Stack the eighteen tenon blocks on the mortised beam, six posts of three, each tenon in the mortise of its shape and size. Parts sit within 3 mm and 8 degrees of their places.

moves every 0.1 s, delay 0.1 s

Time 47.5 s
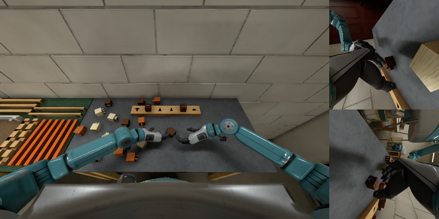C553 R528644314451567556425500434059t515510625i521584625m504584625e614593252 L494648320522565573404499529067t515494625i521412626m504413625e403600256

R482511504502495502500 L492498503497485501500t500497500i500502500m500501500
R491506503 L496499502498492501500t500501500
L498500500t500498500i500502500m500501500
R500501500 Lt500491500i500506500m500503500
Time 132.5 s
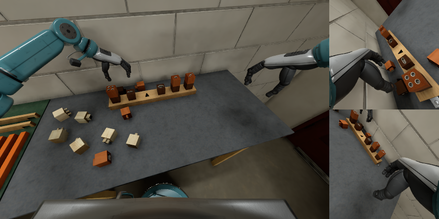C553 R585567323500600500443500582060t515509624i521584625m504584625e631560255 L445587361496599511407500463075t515498624i522409625m504408625e396550286

L491526504503504501500
L495516502
L498507502
hold
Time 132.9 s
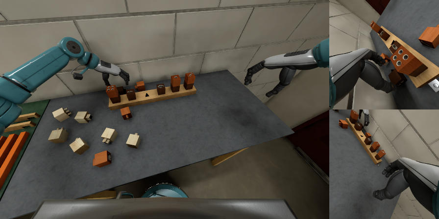C553 R585567323500600500443500582060t515509624i521584625m504584625e631560255 L440599364495598517404500471075t515498624i522409625m504408625e396555285

hold
hold
hold
L500508501t500495500i500506500m500505500e500500500
L499516502
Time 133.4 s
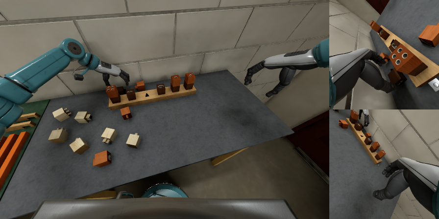C553 R585567323500600500443500582060t515509624i521584625m504584625e631560255 L440599364495598517404500471075t515498624i522409625m504408625e396555285

L499522503t500495500m500505500
L499523503t500495500i500505500m500505500
L500519503t500496500i500505500m500505500
L500515502t500496500i500505500m500505500
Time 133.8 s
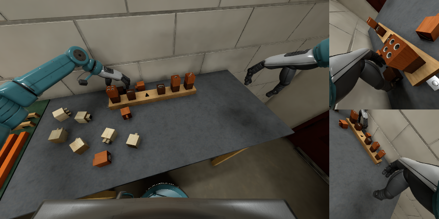C553 R585567323500600500443500582060t515509624i521584625m504584625e632560255 L440607365495599516404500471063t515493624i521415625m504414625e398558285

L499508501t500496500i500505500m500505500
Lt500496500i500505500m500505500
L500500500t500496500i499500500m500505500
Lt500501500m500505500
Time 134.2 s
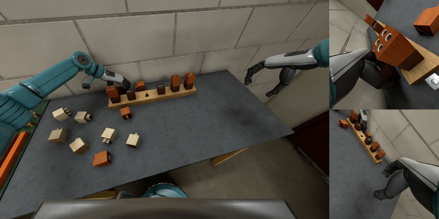C553 R585567323500600500443500582060t515509624i521584625m504584625e631560255 L440611365495598516404500471054t515489624i522421625m504420625e399560286

L501496500i500499500m500505500
L500492500m500505500
L500486500m500505500
L500484500m500505500
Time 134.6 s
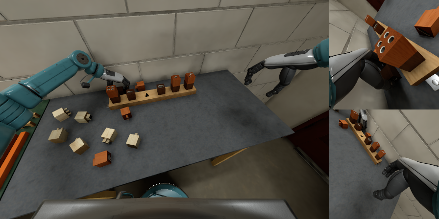C553 R585567323500600500443500582060t515509624i521584625m504584625e631560255 L440609365495598517404500471052t515490624i521419625m504426625e399559286

L500484500m500505500
L500487500m500505500
L500492500m500505500
Lm500505500
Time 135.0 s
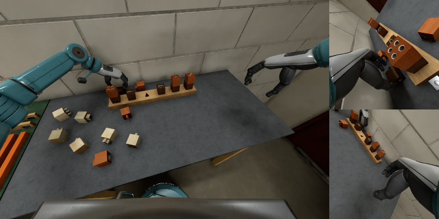C553 R585567323500600500443500582060t515509624i521584625m504584625e631560255 L440603365495598517404500471049t515490624i521419625m504432625e398557286

Lm500505500
Lm500506500
Lm500506500
Lm500506500
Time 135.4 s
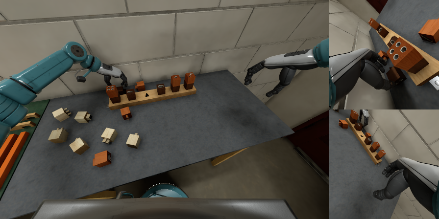C553 R585567323500600500443500582060t515509624i521584625m504584625e631560255 L440602365495598516404500471046t515490624i521419625m504438626e398556286

Lm500506500
Lm500506500
Lm500506500
Lt500491500i500504500m500501499
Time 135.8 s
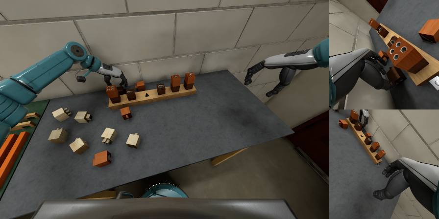C553 R585567323500600500443500582060t515509624i521584625m504584625e631560255 L440602365495598516404500471043t515490624i521419625m504446626e398556286

Lt500495500i500502500m500502499
Lt500493500i500505500
Lt500493500i500505500
Lt500493500i500505500
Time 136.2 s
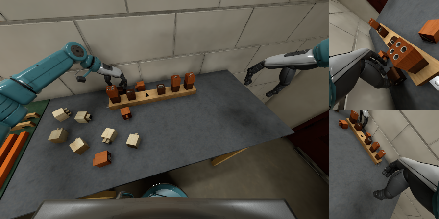C553 R585567323500600500443500582060t515509624i521584625m504584625e631560255 L440602365495598516404500471034t515484625i521422625m504449625e398556286

Lt500493500i500505500
Lt500494500i500505500
L502497500501500500500t500494500i500505500
L506489500502501501500t500494500i500505500
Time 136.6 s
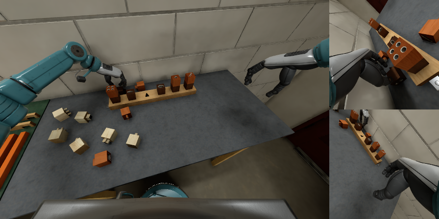C553 R585567323500600500443500582060t515509624i521584625m504584625e631560255 L440602365495598517404500471021t515475625i521430625m504449625e398556286

L514480498504505502500t500494500i500505500
L526474494508513503500t500494500i500505500e500488503
L535473489510521503500t500494500i500505500
L540479482509528503500t500494500i500505500
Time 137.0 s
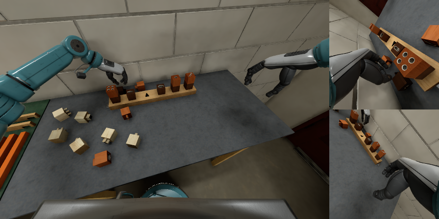C553 R585567323500600500443500582060t515509624i521584625m504584625e632560255 L446595365494597524402499479012t516469625i521435625m504450625e398553286

L542486477506533503500t499494500i500505500
L541493473503535503500t499494500i500506500
L540498470501534503500t500494500i500506500
L539503466499534503500t500494500i500506500
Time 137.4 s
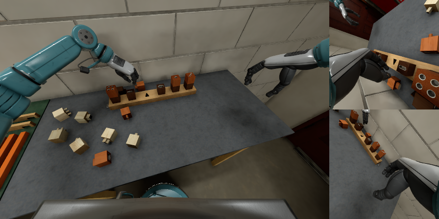C553 R585567323500600500443500582060t515509624i521584625m504584625e631560255 L466588354505594534405494530001t515462625i521442626m504450625e404552291

L538507462500534503500i500506500e520501511
L537511458503534501500t500496499i500502499
L535514455506534498500t501490496i499506497m500503499
L533518453508532493500t501488496i499507497m500504499
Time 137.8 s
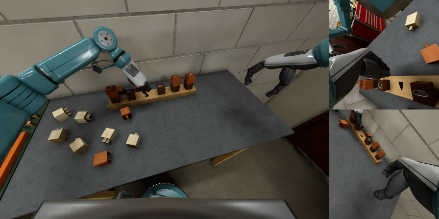C553 R585567323500600500443500582060t515509624i521584625m504584625e631560255 L482591338518593532431489572000t515458625i521447626m504449625e411555294

L530521452510530488500t500496498i500502499m500502499
L527525451511527483500e490530485
L523528453509523481500t501497499m500501500e488531482
L520530459507517483500m500501500
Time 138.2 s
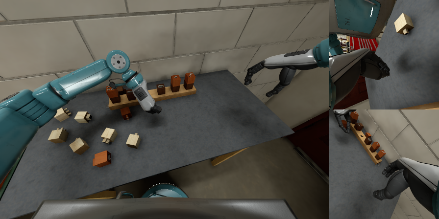C553 R585567323500600500443500582060t515509624i521584625m504584625e631560255 L495599320544584532461486591000t515457624i521447625m504450625e409564291

L515529468504511487500
L509525481502505493500
L503519492t500496499
L501512498
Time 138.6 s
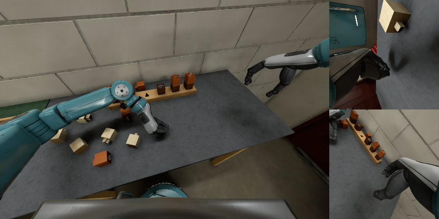C553 R585567323500600500443500582060t515509624i521584625m504584625e631560255 L502610306564571528475485596000t515457624i522446625m504450625e406575284

L500506499
hold
L499501500
hold
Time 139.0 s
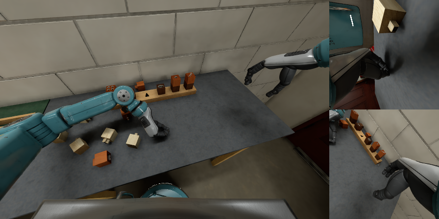C553 R585567323500600500443500582060t515509624i521584625m504584625e631560255 L503613305565571528475485596000t515457624i521447625m504450625e406577283

hold
L500497500t500498499i499500500m500499500
L499492500t500513502i500488503m500488502
L498486501t500530502i501474502m499468502
L496483503t500538500i500465499m500466500
L487479515499497501500t500531498i500474498
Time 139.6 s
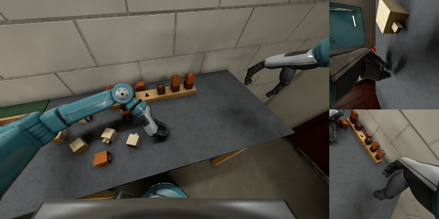C553 R585567323500600500443500582060t515509624i521584625m504584625e631560255 L502609306564571528475485596029t515474627i522430628m503431628e406575284

L478476529498492502500i499485498m501484498
L470476540497485504500e488479502
L466478546496479506500i500498500e487477502
L464479548494473507500e488477502
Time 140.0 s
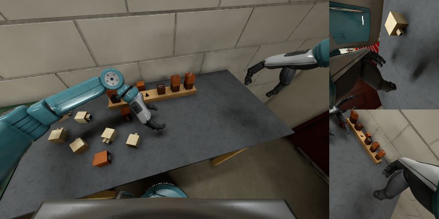C553 R585567323500600500443500582060t515509624i521584625m504584625e632560255 L493601316558574533464486592073t515497624i521409625m504410626e402569284

L463479547492469507500
L463479545490467507500
L463480543489465507500
L464482540488465506500
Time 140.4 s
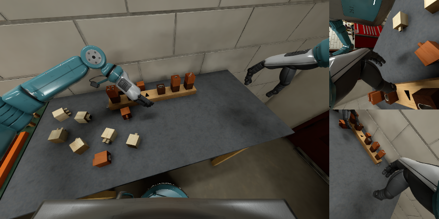C553 R585567323500600500443500582060t515509624i521584625m504584625e632560255 L475591339529585544426491566075t515498624i521409626m504408625e398558285

L465484537488465504500
L465488534488465502500
L465493532488465500500e498486501
L465500528488465499500
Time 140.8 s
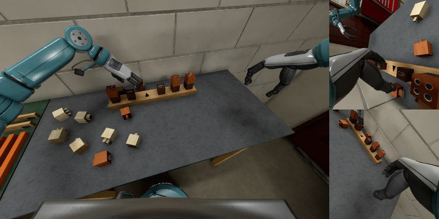C553 R585567323500600500443500582060t515509624i521584625m504584625e631560255 L460586352506593537404495528075t515498624i521409626m504408625e397553286

L465508525488466498500
L469522518490472497500
L474531512493479497500
L482528506497488498500
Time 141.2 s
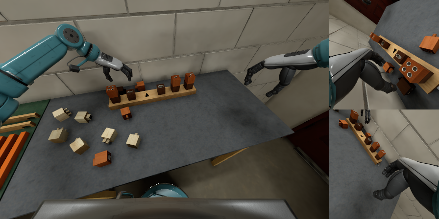C553 R585568323500600500443500582060t515509624i521584625m504584625e631560255 L445590362495598520402499481075t515498624i521409626m504408625e397552286

L490518503499495500500
L497509501
L500504500500500500500
hold
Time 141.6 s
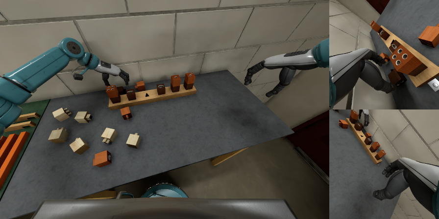C553 R585567323500600500443500582060t515509624i521584625m504584625e631560255 L440598364495599516405500470075t515498624i521409626m504408625e396555285

hold
hold
L500508501t500493500i500504500m500505500
L499517503
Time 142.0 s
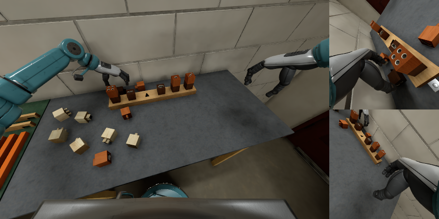C553 R585567323500600500443500582060t515509624i521584625m504584625e631560255 L440599364495599517405500470075t515498624i521409626m504408625e396555285

L498522503i500504500m500505500
L498523503t500494500i500505500m500505500
L499520503500501500500t500495500m500505500
L500515503t500495500i500505500m500505500
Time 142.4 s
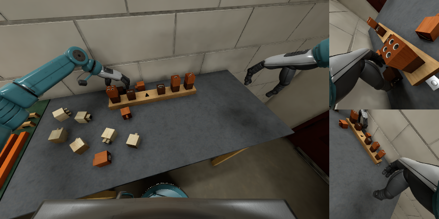C553 R585567323500600500443500582060t515509624i521584625m504584625e631560255 L440608365495599516404500471061t515490624i521414626m504415625e398560285

L500508502t500496500i500505500m500505500
Lt500496500i500505500m500505500
Lt500501500i500501500m500505500
Li500499500m500505500
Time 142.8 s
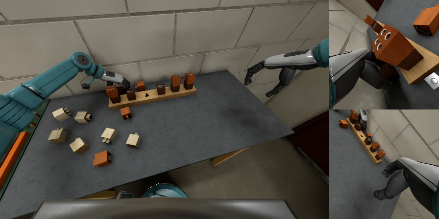C553 R585567323500600500443500582060t515509624i521584625m504584625e631560255 L440611365495599516404500471052t515487624i521418626m504421626e399561286

Lm500505500
Lm500505500
Lm500505500
Lm500505500
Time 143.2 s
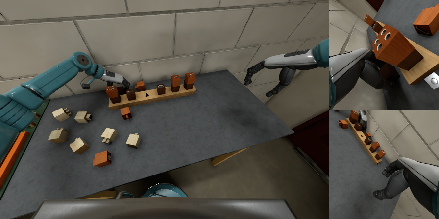C553 R585567323500600500443500582060t515509624i521584625m504584625e631560255 L440611365495599516404500471051t515488624i521417626m504426626e399561286

Lm500505500
Lm500505500
Lm500505500
Lm500506500
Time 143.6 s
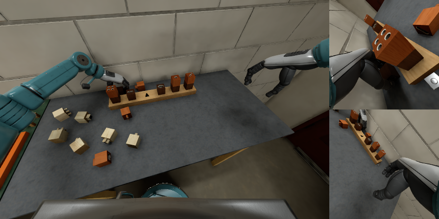C553 R585567323500600500443500582060t515509624i521584625m504584625e631560255 L440611365495599516404500471049t515488624i521417626m504432626e399561285

Lt500492500i500504500m500502499
Lt501483498i500509499m500503498
Lt501476497i499513499m500504497
Lt501480497m500507497
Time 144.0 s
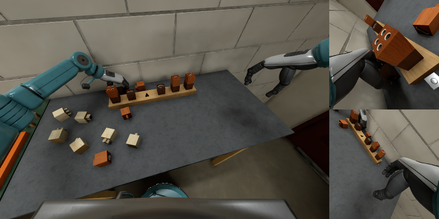C553 R585567323500600500443500582060t515509624i521584625m504584625e631560255 L440611365495599516404500471045t515486624i521419625m504433626e399561285

Lt501479497i499514498m500509497
L500496499e497495500
L500491499i500514498
L500485499
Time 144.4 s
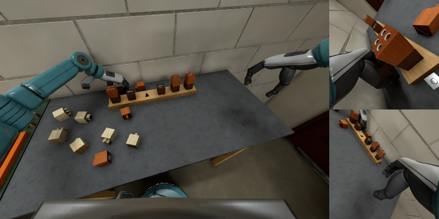C553 R585567323500600500443500582060t515509624i521584625m504584625e631560255 L440611365495599516404500471044t515485624i521420625m504434625e399560285

L500481498
L500478498
L501479499
L501487499
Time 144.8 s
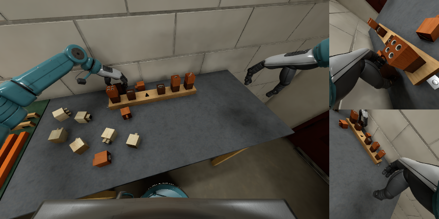C553 R585567323500600500443500582060t515509624i521584625m504584625e631560255 L440603365495598517404500471044t515486624i521420625m504434625e397557285

hold
hold
hold
R491504500501498499500 L504491501500499500500
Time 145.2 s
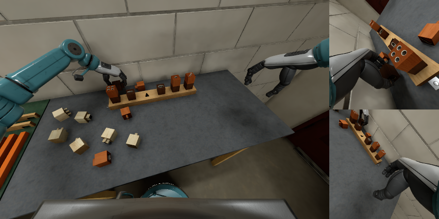C553 R585567323500600500443500582060t515509624i521584625m504584625e631560255 L440600364495599517404500471044t515486624i521420625m504434625e397555285

R481509500502496498500 L510482502500496500500
R469515499503493495500 L523473502500489500500
R459520499506490493500 L535471499500481500500
R451524499508487491500 L545477490499474500500e501484503
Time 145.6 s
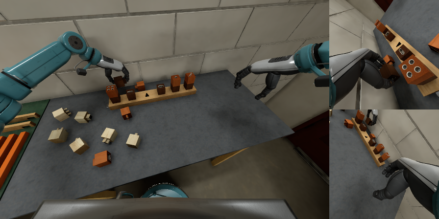C553 R575572323505600504437500578060t515509624i521584625m504584625e629562258 L446591365493599516408500461044t515486624i521420625m504434625e397553286

R447526498510485490500 L551488481499470499500
R445527498511483490500 L553498473499469499500
R446527498511483491500 L552507467499469499500
R450525498511485493500 L549513463500472499500
